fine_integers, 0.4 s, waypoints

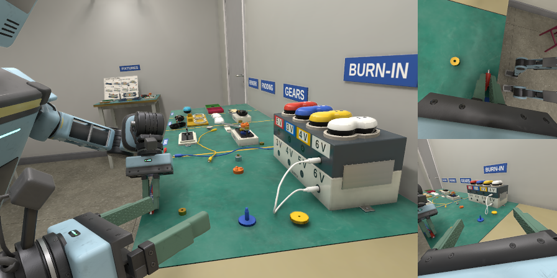R 489 -183 154, 78 62 -7, 62 -76 19, 110. L 423 84 16, -3 -54 -84, -100 5 0, 10. Base. Camera 521 -465 333, 9 95 -29, 99 -12 -8
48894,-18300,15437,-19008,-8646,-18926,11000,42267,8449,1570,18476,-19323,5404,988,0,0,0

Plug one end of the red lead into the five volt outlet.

48899,-18304,15441,-19008,-8647,-18929,11000,49904,9893,14053,20892,-17012,6315,38,-8,2,-3
